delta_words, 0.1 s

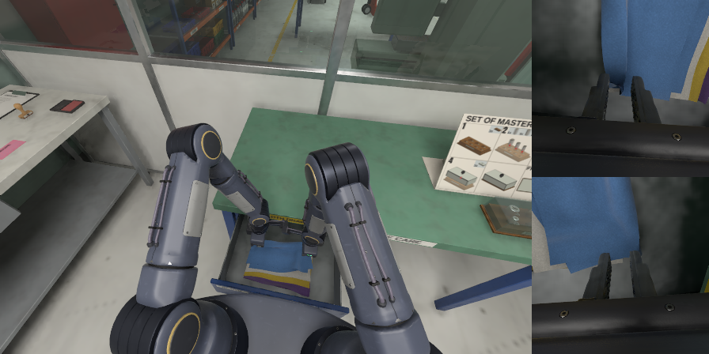R 156 827 347, 3 98 18, 13 -18 98, 20. L -23 835 369, 0 100 0, -13 0 -99, 24. Base. Head 10 50. Camera 1586, 0 77 64, 100 0 0

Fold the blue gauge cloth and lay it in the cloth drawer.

R right 1 up 7 near 7 tipnear 3 cw 1 tipleft 1 L left 2 up 9 near 2 cw 1 B500500500
